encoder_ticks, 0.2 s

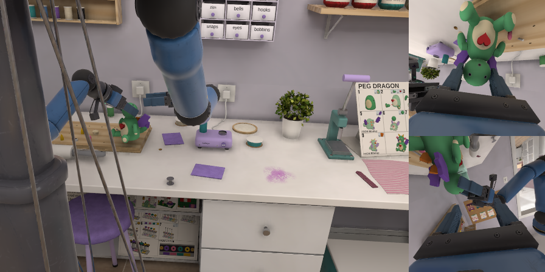R joints -5 35 51 84 -103 -88, 561 41 220, -31 95 -9, -95 -30 13, 75. L joints -2 0 113 20 -68 -25, 579 129 163, 68 -34 -65, 45 89 0, 59. Torso joints 676. Base. Camera -530 -437 626, 88 21 -42, 25 -97 4
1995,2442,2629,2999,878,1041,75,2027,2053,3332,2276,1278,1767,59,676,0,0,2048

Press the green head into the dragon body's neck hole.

1983,2451,2638,2952,881,1062,75,2030,2043,3297,2304,1319,1734,50,676,0,0,2048
